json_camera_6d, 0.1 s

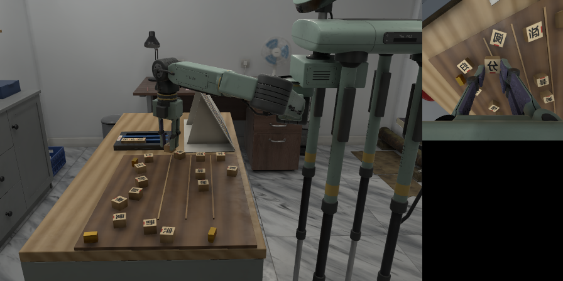R -143 7 1186, -2 93 37, 92 16 -36, 29. Base. Camera 508, 0 -94 -35
{"arm": {"position": [-0.143, 0.007, 1.186], "rotation": [0.392, -0.329, 0.859, 0.920, 0.161, -0.358], "gripper": 0.029}, "base": [0.000, 0.000, 0.000]}

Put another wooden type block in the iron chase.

{"arm": {"position": [-0.151, 0.001, 1.200], "rotation": [0.226, -0.344, 0.911, 0.974, 0.110, -0.200], "gripper": 0.019}, "base": [0.000, 0.000, 0.000]}
